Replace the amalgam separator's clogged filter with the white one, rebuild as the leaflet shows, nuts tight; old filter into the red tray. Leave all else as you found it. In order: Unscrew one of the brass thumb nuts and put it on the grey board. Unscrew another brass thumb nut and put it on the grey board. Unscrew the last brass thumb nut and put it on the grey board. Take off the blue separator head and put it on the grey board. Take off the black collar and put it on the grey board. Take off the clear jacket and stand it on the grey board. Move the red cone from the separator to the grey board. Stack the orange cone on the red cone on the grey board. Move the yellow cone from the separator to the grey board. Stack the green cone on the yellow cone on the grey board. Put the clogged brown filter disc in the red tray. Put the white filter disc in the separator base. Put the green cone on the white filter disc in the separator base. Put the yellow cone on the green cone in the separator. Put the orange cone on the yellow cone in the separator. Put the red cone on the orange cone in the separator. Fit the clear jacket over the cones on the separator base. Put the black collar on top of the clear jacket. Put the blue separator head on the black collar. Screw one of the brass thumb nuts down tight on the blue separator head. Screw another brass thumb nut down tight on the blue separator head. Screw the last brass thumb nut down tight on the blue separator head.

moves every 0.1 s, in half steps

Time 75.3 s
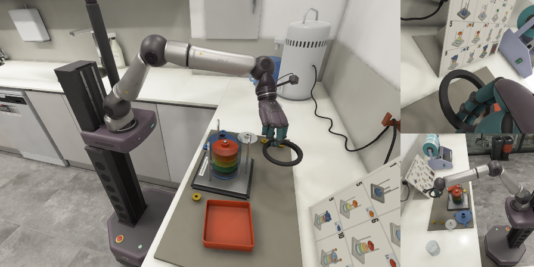C535 R557608382500600497517497402007t515534624i524556625m507557625r490542556l478542551e462540424

R501630499e532538491
R499622499e531538493
R497600500e527534494
R497578500e522528496
R497552500e517522499
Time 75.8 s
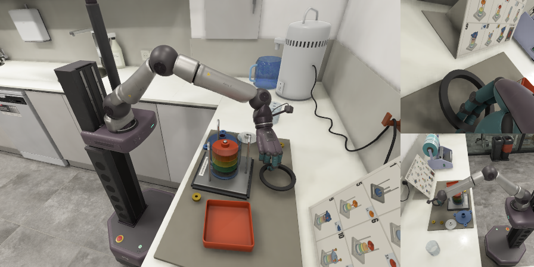C535 R557633382500600498517498401007t515534624i524556625m507557625r490542556l478542551e468548422

R497534500e513516498
R497516500
R497506500
hold
hold
Rt501509498i499496499m499495498
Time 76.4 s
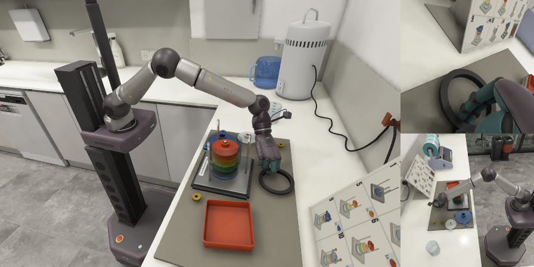C535 R557637382501600498517498401007t515534624i524556625m507557625r490542556l478542551e469549422

R497498500t500499500i500499500m500499500
Rt500498500i500502500m500502500
R497494500t500496500i500504500m500504500
R497478500t500491500i500514500m500513500r500499502l500499501
R497454500t500490500r500497503l501497503
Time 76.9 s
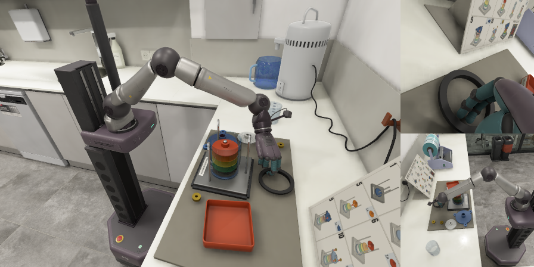C535 R557636382500600498517498401024t515526625i525565626m507566626r490541557l478541551e469549422

R497422500t500495500i499508500m499508500r500499506l500499504
R496396499t500500499m499502500r500500504l500499503
R493378499t500502500r500500503l501499506
R490368499500498500500t500501500r500500502e468464503
R484366499500494500500r500500502e462460501
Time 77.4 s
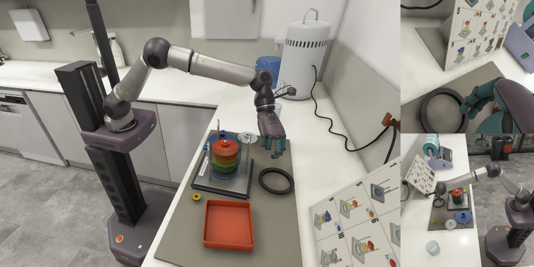C535 R556612382501600498517497402031t515524624i524570626m506570626r490540563l479539559e463542424

R476366500500490500500r500500502e456458501
R463370499500486500500r500500502e446452503
R451376501500482500500r500500502e434446505
R431390500500472500500
R412410499500464500500
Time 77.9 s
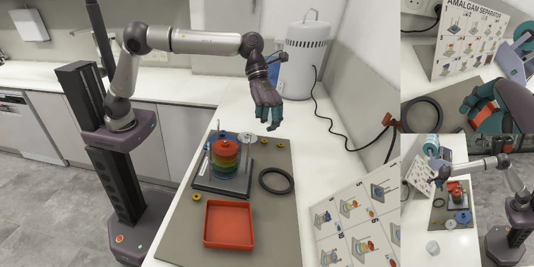C535 R549587383501600498529497404031t515524624i524570626m506570626r490540566l479539559e450530425

R397444499501458501500
R390476501501456501500
R388510502501454501500
R391534502500456500500
R409560502500464500500
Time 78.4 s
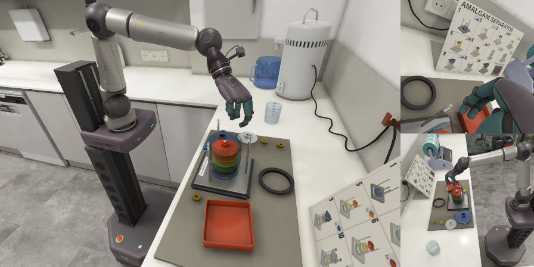C535 R523584383501600498561498421031t515524624i524570626m506570626r490540566l479539559e423517430

R432576501500472500500
R460576499
R479560500501492501500
R492534500
hold
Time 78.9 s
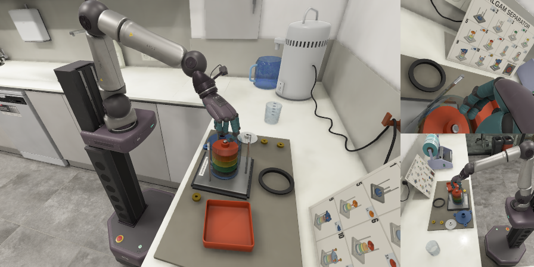C535 R517597383501600499569499427031t515524624i524570626m506570626r490540566l479539559e417515432

R497504500
R497500500
hold
hold
Rt500493501i500510500m500504500r500500501
Rt499474501i500530497m500518500r499499512l500499504
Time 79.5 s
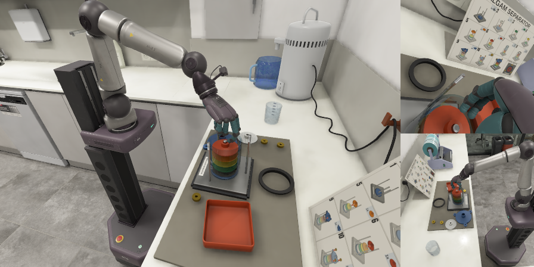C535 R517597383501600499569499427039t515520625i524576626m506573626r490540567l479539560e417515432

Rt499456493i499548488m499537495r496523541l499506529
Rt501451482i497544484m498550485r494564545l494540545
Rt500465482r496587522l489579524
Ri498514490r500560500l491574497
Rt500493494m499509494r503525492l496543482
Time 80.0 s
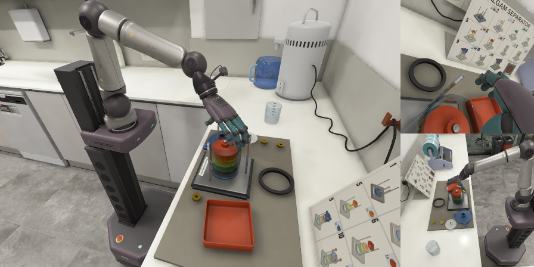C535 R517597383501600499569499427096t514464608i521628608m504626611r486622609l469615594e417515432

Rt501498497i500504497r502511494l501513489
R497500500t501504503i500496504m500496504r501501502l503500500
R497510500t500505504m500496504r500499503l502498503
R496522502t500504504i500495504m500495504
R497528503t500505504i500495504m500496503r500497503
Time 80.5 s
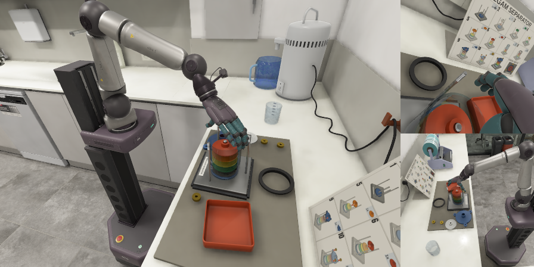C535 R516600383501600499569499427096t515468611i521624611m504624614r487624610l472618592e418515432

R499526501
R497522500t500503502
R496518499
R497512500
R497506500t500501501i500498501m500499501
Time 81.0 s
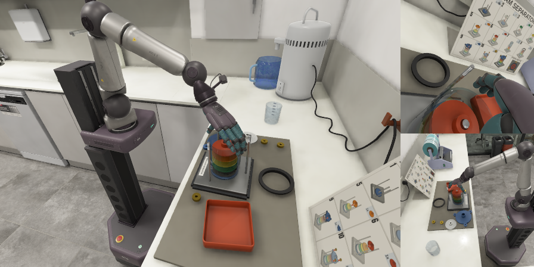C535 R516604383501600499569499427096t515472614i521621614m504621616r488622612l472617592e419516431

Rt500507503i500495502m500497501
Rt500501500i500499500m500499500
Rt500498499i501502500m500501500
Rt500499501i501499503m500496504r500493505l500494505
R499498501499498499500t500511507i500490507m500489508r500487508l500488509
Ri500486509m500488508r500486508l500489508
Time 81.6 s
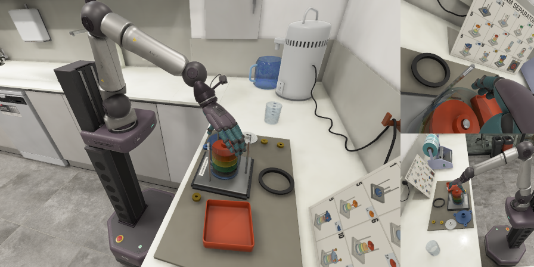C535 R516604383501600499569499427096t515477617i521617618m504616620r488616617l472609599e420516431

Rt500510505i500492505m500493504r500494503l500494504
Rt500506503i500495503m500494502r500495502
Rt500511504m500498500r500496501
Rt501519505i500490503m500497500
Rt501526506i499486504m500495500
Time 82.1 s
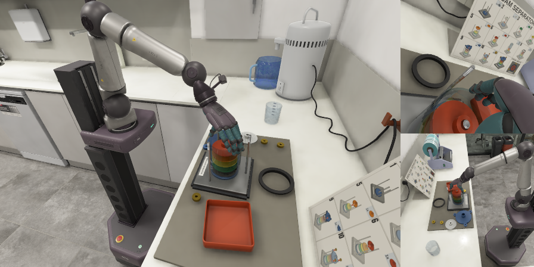C535 R516604383501600498569498428096t514484622i521611622m504608625r488605621l473602603e419516431

R499500499500502500500
Rt501522504i499486504m500492501
hold
hold
R497498500
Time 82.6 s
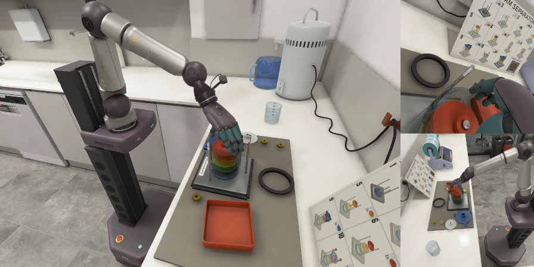C535 R517604383501600498569498427096t515487622i521611622m504608624r488605622l473602603e420516431

R497496500t501515504i500491503m500496501
R497492500t501510503i500493503m500497501
R497488500t501507502i500494502m500498500
R497482500t501505501i500495501
R497476500t500510503i500491503m500495501
R497470500t500519504i499488503m500493501e489498498
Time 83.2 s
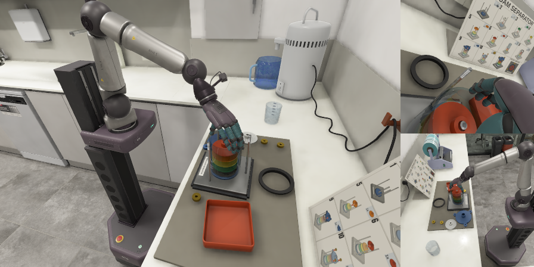C535 R516602383501600498569498427096t516485622i521610622m504608624r488605622l473602603e419515432

R497462500t500522505i499487504
R497454497m500493501
R497444500
R497428500i500487504m500492501
R499412501t499520504
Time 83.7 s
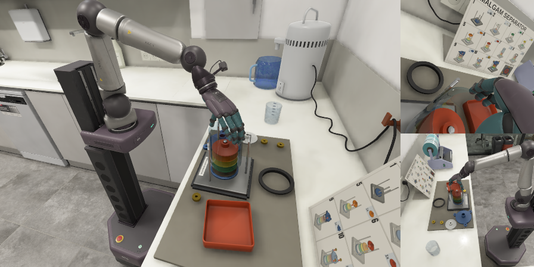C535 R516591383501600498569498427096t515486622i521610622m504608624r488605622l473602603e415515433

R497402500
R497402500
R497400500
R499398501
R501390501t500514503i500490503m500495501
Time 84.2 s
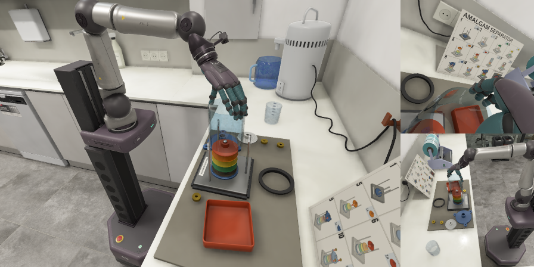C535 R517570383501600498568498427096t515487622i521610622m504608624r488605622l473602603e413514436

R509382505t500509503i500493503m500496501
R535390515t500507502i500494502m500497501
R564408525t500506502i500495502m500498501
R594444536t500512504i499492503m500495501
R610478542t501520505i499488504m500493501
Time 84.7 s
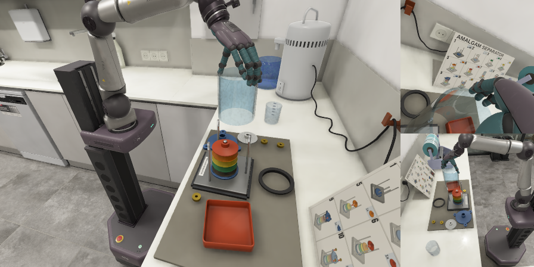C535 R526548387501600498569498427096t515484622i521610622m504608625r488605622l472602603e422516431

R617510546t501522505i499487504
R616530547t501525506i500484505m500490502r500497500l500499501
R609550543t500521506i500485505e601550483
R600566541t499521505i500484505
R586586533t499523505r500497501
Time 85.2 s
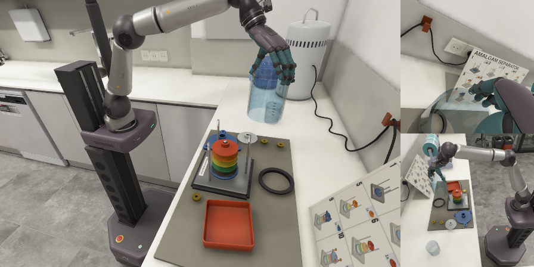C535 R552556396501600498569498427096t515484621i521610623m504607625r488602621l472601604e444526426

R571600528t499521505i499487504m500492501
R555612522t500518505i499489504m500493501r500499500
R541618517t500521505i499487504m500492501r500499500
R529624512501500499500t500524505i499485504m500491501
R517626507t500523505r500498500
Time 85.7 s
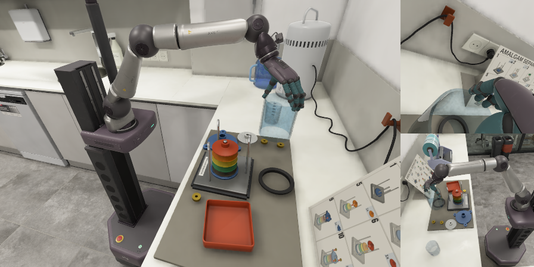C535 R565580402501600498569498427096t515485622i521610623m504607625r487602622l472601604e454533426

R509624502e516518488
R501614501t500524505
R497592500
R497568500
R497546500
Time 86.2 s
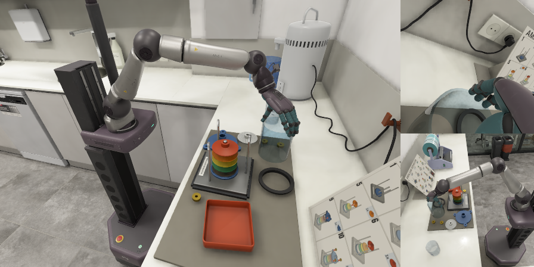C535 R566604402501600499569498427096t515485622i521609623m504607625r487602621l472601604e457535424

R499532499
R497516500
hold
hold
hold
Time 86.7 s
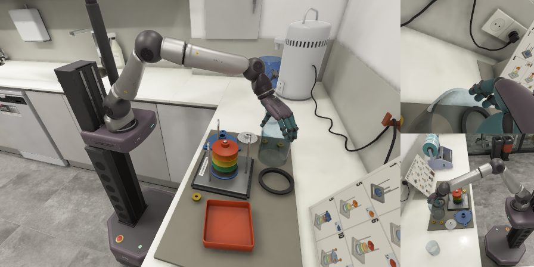C535 R566608402501600499569498427096t515485622i521609622m504607625r487602621l472601604e458536424

hold
R499498499500498500500t500512504i500493503m500495501r500499500
Rt500501500i500499500m500500501r500501500
Rt500498499i500501499m500502499r500502500l500502498
R496494499t500495497i500503497m500504497r500503500l500505497
R496480499500502500500t500493496i500505496m500509494r500514495l500510494
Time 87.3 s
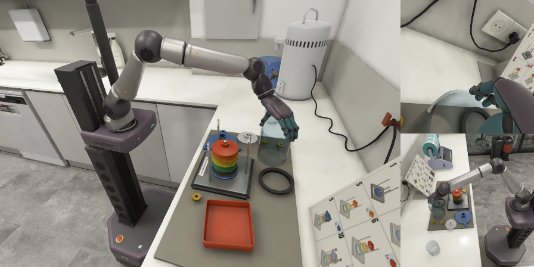C535 R566608402501600499569498428096t515480620i520610622m504610624r487605621l472605602e458536424

R496462499t500494495i501510492l500509494
R497452500t500498498i501508494r500510495l500506495
R497454500t500501500i500502497r500503498l499503497
R497468500i500499501
hold
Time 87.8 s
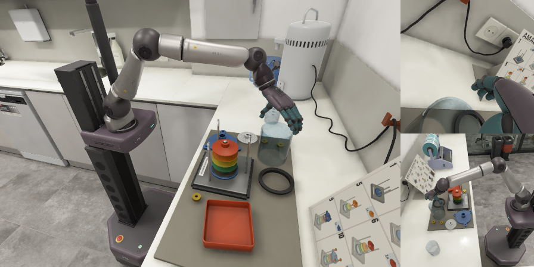C535 R566600402501600499568498427096t515478617i521617618m504616620r487617616l472613595e456535425

Ri500499501l500500501
hold
Rl500501500
hold
Rt500501501i501498501r500498500
Rt500504503i501495503m501497502r500477504l501492505
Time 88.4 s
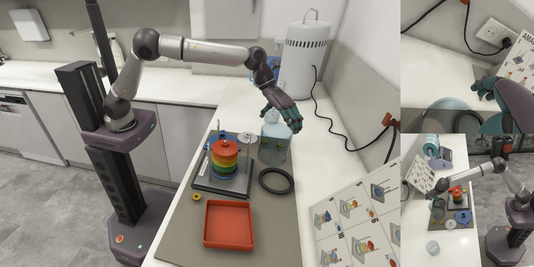C535 R566600402501600499568498427096t515478618i521615619m504616620r487615616l472613596e456535425

Rt500507505i502492505m502493504r501440491l503463511
Rt500509505i502491505m502491505r502430462l506434492
Ri502494503r502454451l506438460
Ri501497501r501484462l503469455
Rl501494474
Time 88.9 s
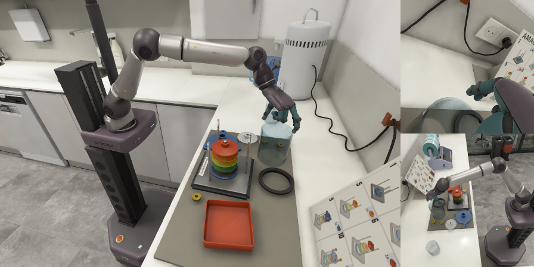C535 R566600402501600499568498427096t515488623i524606624m506607625r489540569l478539565e456535425

Rl500500491
Rr501500498l501500496
Rl501500498
Rl501500499
hold
R499494499t500511501i500490501m500492500
R499476499t500516501i500484501m500488500
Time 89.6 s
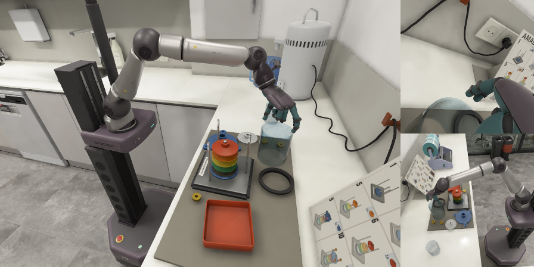C535 R566599402501600499568498427091t515494624i524599625m506602625r490540566l479539560e456535425

R496452499t500515501i500486501m501488500
R489422498t500512500i500487500m501488500
R474402490500498500500t500514500i500487500m500488500e474482496
R446402479500496500500t500513500i500488500m500488500e449466492
R417416467500494500500t500510500i500495500m500488500e421452489
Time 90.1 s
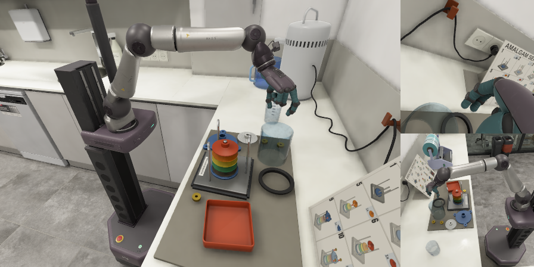C535 R561582400501600499570498428049t515516624i524578625m506582625r490540566l479539560e451531425

R393440458500494500500t500503500i500495500m500490500e399442496
R380462455500494500500t500502500m500495500e388444502
R375484453500492500500i500498500m500499500
R374498452500492500500t501509498i499495499m500497499r500500498l500501498
R374510452500492500500t500504500i500497500r500501500l500500499
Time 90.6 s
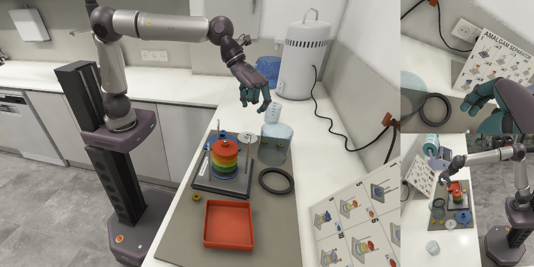C535 R535576390502600498573497432035t515523624i523572625m506574625r490540565l479539559e428519426

R378524453500494500500t501510498i499494499m500494499r500501498l500500498
R396550461500494500500t499496501i500502501m500501501r500500501l500500501
R419576471
R451600483
R477606493t500497500
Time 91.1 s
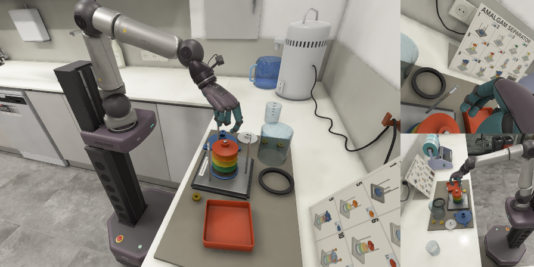C535 R517591383502600498576497434038t515520624i523573626m506574625r490540566l479539559e414515432

R493592499
R497570500
R497546500
R497532500
hold
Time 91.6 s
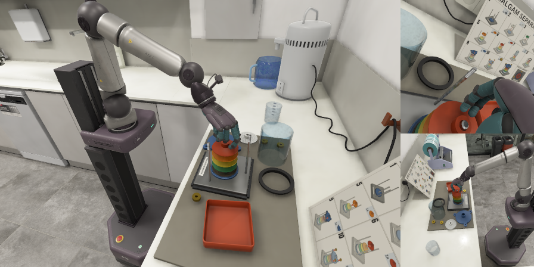C535 R517604383502600498576497435039t515519624i523573626m506574625r490540566l479539560e418516429

hold
hold
R497500500500498500500t500501500i500497499m500499500
Rt500505500i500493499m500495500
Ri500494500
Rt500505500i500496500m500495500
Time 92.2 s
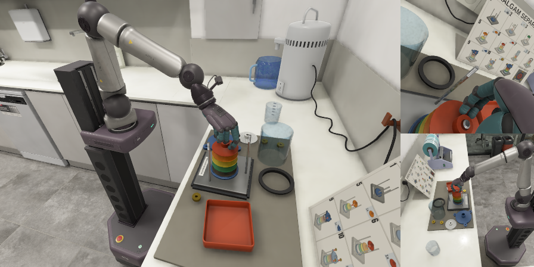C535 R517605383502600498576497435031t515523624i523568625m506570625r490540566l479539560e418516429

Rt500504500i500496500m500495500
Rt500504500i500495500m500495500
Rt500504500m500495500
Rt500499500i500501500m500495500
Rt500502500i500498500m500499500
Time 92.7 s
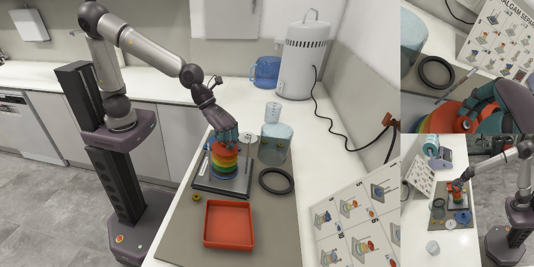C535 R517605383502600498576497435023t515526625i524564626m506564626r490540566l479539560e418516429

Rt501506499i500496499m500498499r500500499l500500499
Rt501510498i499494499m500497498r500500497l501500497
R497496500t501508498i499496499
R497492500t501508498i499496499m500496498r500500497l501501497
R497478500i499495498r500500497l500500498
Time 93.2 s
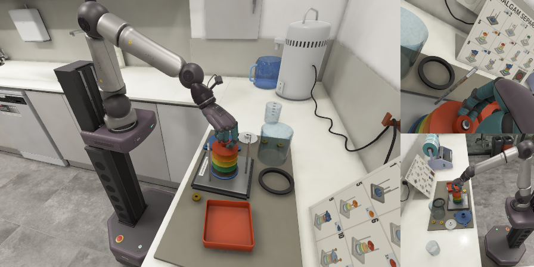C535 R517604383502600498576497435021t515527624i524564626m507564625r490540562l479540556e418516429

R497462500t500508498l500500498
R497438500r500500497l500500498
R499416499t500509498l500501498
R501394496t501509498r500501497l500501498e479494511
R509384487500498500500l500501498
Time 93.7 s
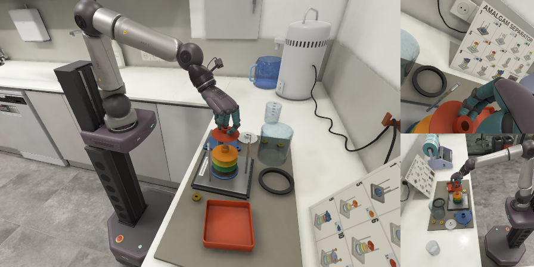C535 R517590383502600498576497435021t515527624i523563625m507564625r491540559l479540553e414515432

R526392462500492500500t501510498l500501498
R546416434500486500500r499501499
R564452410500480500500r499501499l500501499
R573484397500478500500
R575512395500476500500t501511497i499494498m499495498r500501499
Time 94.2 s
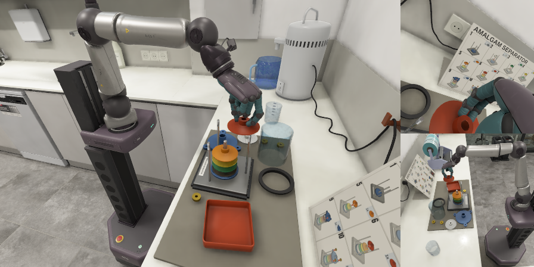C535 R529574366502600499584498445021t515528624i523564625m507564625r490542557l478542551e421520419

R573530397500476500500
R568550403499478499500r500501499
R563566409500480497500
R556586422500482497500
R547600432499486499500e553590432
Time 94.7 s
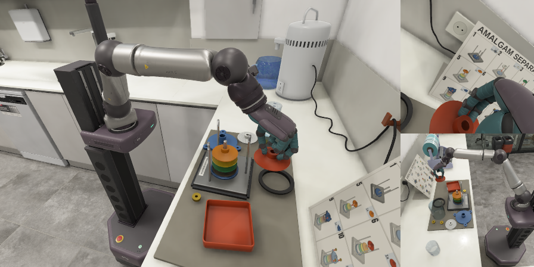C535 R543586347502600499591498458020t515528624i523563625m506563625r490543556l478542551e437538398

R538612448499488499500
R527620460499492499500
R518626473499494499500
R510628482
R505626491500498500500
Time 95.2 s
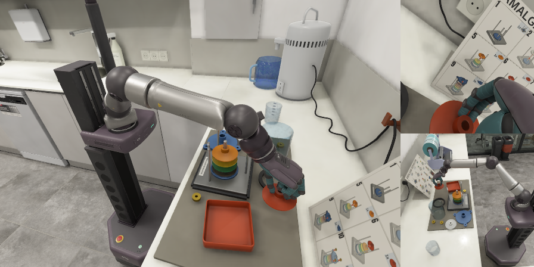C535 R549616338502600499593498464020t515528624i523563625m506563625r490543556l478542551e444553388

R503616497
R500596500
R499572501
R499548501
R497532503
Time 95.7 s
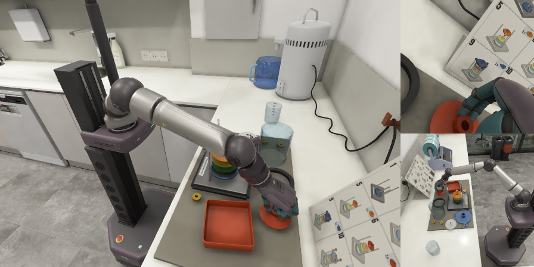C535 R550634337502600499594498465020t515528624i523563625m506563625r490543556l478542551e446560384

R499516501499500499500
hold
hold
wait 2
R499500501500498500500t500508498i500495499m500497499
R499498501t500503500i500498500m500499500
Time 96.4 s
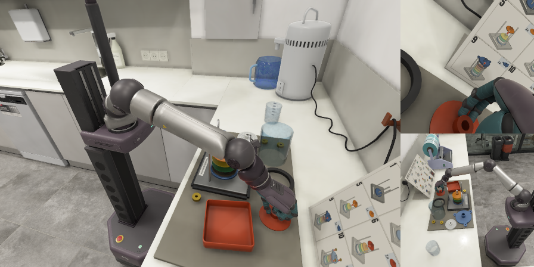C535 R550635337502600499594498465021t515528624i524564625m506563625r490543556l478542551e446561384

Rt500499500i500501500m500501500
R497494503t500497500i499503500m500503500
R497476503500502500500t500495500i500505500m500505500
R497450503t500492500i500509500m500509500r500500503l500498504
R497416503t500495500r500499504l500499503
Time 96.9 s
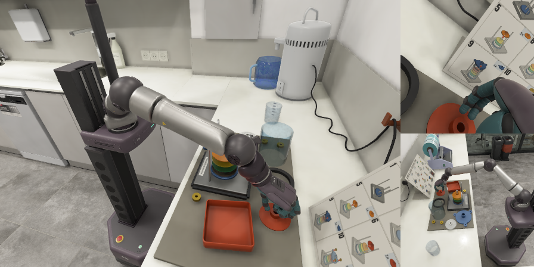C535 R550630337502600499594498465036t514521624i524571625m506571625r490542557l478541553e445559385

R496392504i500504500r500498507l501498505
R494374510m501501500r500499504l500500503e488460519
R488366516500502500500r500501504l500500503e484456524
R482362524500506500500t501500500r500500502l500500502
R474366533500508500500r500500502
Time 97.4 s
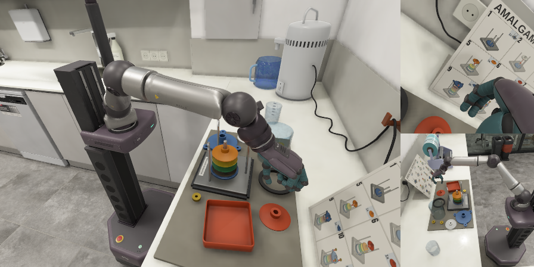C535 R548603340502600499593498463039t515519624i524574625m507574625r490541564l478540558e442549390

R465374549500510500500l501500501
R454386564500512500500r500499501l501500501
R440410583500518500500r500499501
R428434596500522500500r500499501l500499501
R420464605500524500500
